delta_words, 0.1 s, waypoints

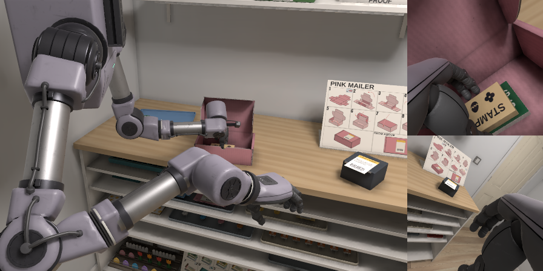R 158 498 637, 27 94 20, 78 -34 53, 52, tips 15 13 124, 24 80 126, 5 80 125, -14 81 121, -35 81 109. L 87 698 1317, 1 100 0, -17 0 -99, 62, tips 15 -8 125, 24 -85 126, 5 -85 125, -11 -40 66, -27 -38 59. Base. Camera 1593, 0 44 90, 100 -1 0

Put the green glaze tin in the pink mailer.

R tipaway 0 close 1t500500501i500499500m500499500r500500500l500500500 L left 11 up 75 near 21 open 1t500500500i500499500m500500500r500500500l500500500 B500500500
